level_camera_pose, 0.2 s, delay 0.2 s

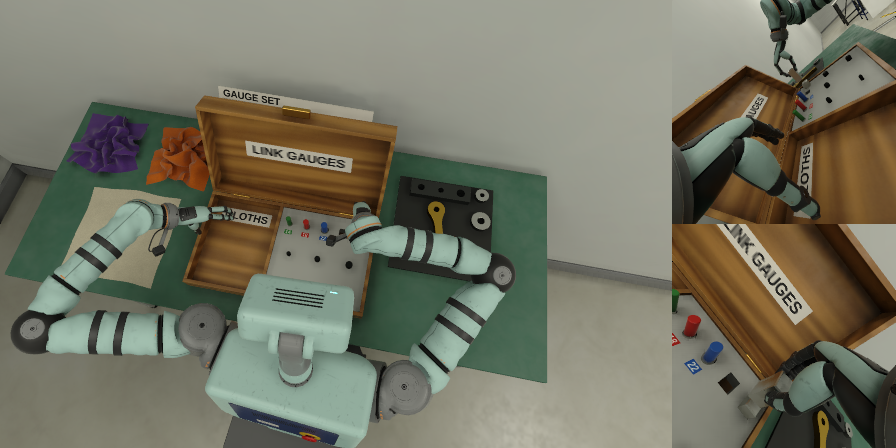R 58 965 376, 1 100 -1, 7 1 100, 20, tips 14 23 104, 18 55 105, 4 56 105. L -327 980 379, 24 97 9, -90 26 -36, 81, tips 13 10 103, 18 -89 104, 3 -90 105. Base. Camera 1107, 0 93 36, 100 0 0
R514741344501600499507501600020t500500500i500500500m500500500 L418745345524597509410526464081t500500500i500500500m500500500 B500500500

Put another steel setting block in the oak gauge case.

R505748346500600500517500599005t502519494i499486495m499493497
